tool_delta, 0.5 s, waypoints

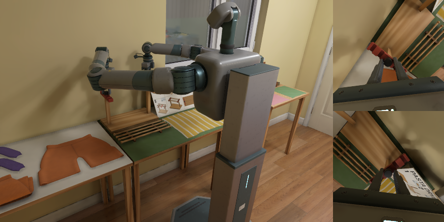R -125 582 1649, 0 100 0, 27 0 96, 36. L -387 582 1467, 0 100 0, 99 0 -15, 35. Base. Camera 1622, 1 44 90, 100 -2 0

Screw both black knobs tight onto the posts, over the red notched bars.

R500500500501500629464 L499500499500500629465 B500500500
